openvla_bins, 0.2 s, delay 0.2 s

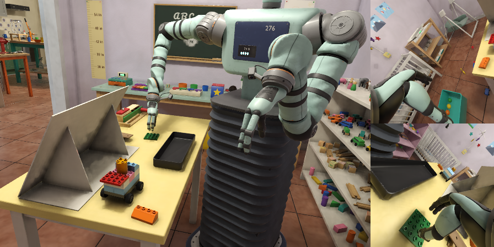R -150 14 1140, -6 94 32, -10 32 -94, 45, tips 12 11 105, 17 68 105, 3 68 105. L 143 35 514, -5 94 33, 61 -23 75, 81, tips 13 10 103, 18 -89 104, 3 -90 105. Base. Camera 457, 5 -94 -33

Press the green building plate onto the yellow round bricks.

128 128 128 128 128 128 141 128 128 128 128 128 128 128 128 128 128 128 128 128 128 128 255 128 128 128 128 128 128 128 128 128 128 128 128
